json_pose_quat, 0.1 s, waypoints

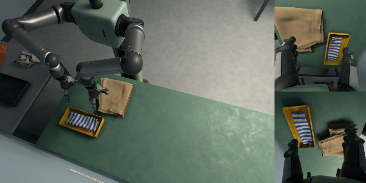R 468 -73 249, 1 0 -100, -100 -9 -1, 126, tips 0 -76 145, 23 74 147, 0 74 147, -23 74 147. L 449 127 247, 1 1 -100, 100 9 1, 126, tips 0 76 145, 23 -74 147, 0 -74 146, -23 -74 146. Base. Camera 762 663 1280, -39 -28 -88, -42 90 -10
{"right": {"position": [0.468, -0.073, 0.249], "rotation": [0.001, -0.738, 0.674, -0.004], "gripper": 0.126, "thumb": [0.000, -0.076, 0.145], "index": [0.023, 0.074, 0.147], "middle": [0.000, 0.074, 0.147], "ring": [-0.023, 0.074, 0.147]}, "left": {"position": [0.449, 0.127, 0.247], "rotation": [0.000, 0.675, 0.738, 0.005], "gripper": 0.126, "thumb": [0.000, 0.076, 0.145], "index": [0.023, -0.074, 0.147], "middle": [0.000, -0.074, 0.146], "ring": [-0.023, -0.074, 0.146]}, "base": [0.000, 0.000, 0.000]}

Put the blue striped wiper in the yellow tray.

{"right": {"position": [0.458, -0.071, 0.253], "rotation": [0.001, -0.738, 0.675, -0.002], "thumb": [0.000, -0.075, 0.145], "index": [0.023, 0.073, 0.147]}, "left": {"position": [0.437, 0.133, 0.251], "rotation": [-0.002, 0.675, 0.738, 0.004], "index": [0.023, -0.074, 0.146], "middle": [0.000, -0.073, 0.147]}, "base": [0.000, -0.001, 0.000]}
